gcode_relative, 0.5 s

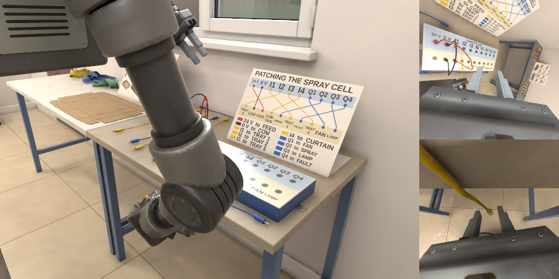R 368 -67 611, 63 17 -76, 26 -97 -1, 36. L 527 41 1088, 26 -62 -74, 0 -77 64, 30. Base. Camera -83 -600 1208, 66 64 -40, 70 -71 1

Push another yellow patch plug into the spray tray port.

T1 G91 G1 X2.5 Y-0.2 Z-2.0 A0.0 B0.0 C0.0 S0.1
